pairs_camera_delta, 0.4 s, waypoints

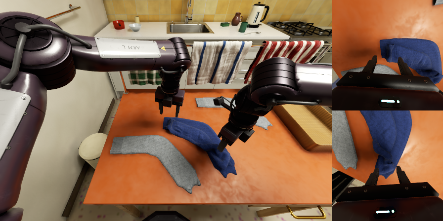R 219 121 476, -1 69 72, 77 -46 45, 50. L 14 9 584, 0 69 72, 97 18 -17, 60. Base. Head 0 46. Camera 1359, 0 -69 -72

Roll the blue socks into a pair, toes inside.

R: position x=-3 y=-1 z=+1 rotation rx=-0.1 ry=+0.1 rz=-0.1 | L: position x=-3 y=-1 z=+1 rotation rx=-0.2 ry=+0.2 rz=-0.2 | base forward=-22 left=-24 turn_left=-0.1
